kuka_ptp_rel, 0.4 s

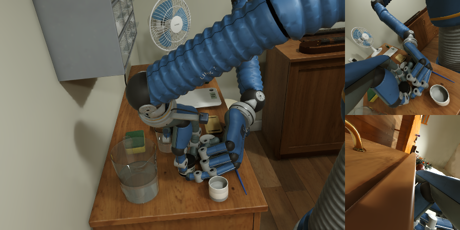R joints 83 14 50 94 139 -44 56, 740 118 16, 95 16 -28, -17 99 0, 24, tips 27 41 198, 27 110 200, 11 72 101, -19 69 90. L joints 101 12 34 52 0 -64 -108, 753 122 60, 0 -1 -100, 31 95 -1, 48, tips 28 -38 198, 42 -111 200, 11 -111 199, -18 -66 95. Torso joints 330. Camera 759 775 578, 2 -87 -50, -99 3 -10

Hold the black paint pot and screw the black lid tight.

R: PTP_REL {A1 0.03, A2 0.03, A3 -0.02, A4 0.10, A5 0.06, A6 -0.08, A7 -0.08}
R: GRIP(8.7)
L: PTP_REL {A1 -0.26, A2 -0.53, A3 -0.07, A4 -1.09, A5 -0.25, A6 -1.17, A7 0.09}
L: GRIP(32.7)
L: SET_thumb({thumb_x -1.5, thumb_y 1.2, thumb_z -0.1})
L: SET_ring({ring_x -0.1, ring_y -2.2, ring_z -3.3})
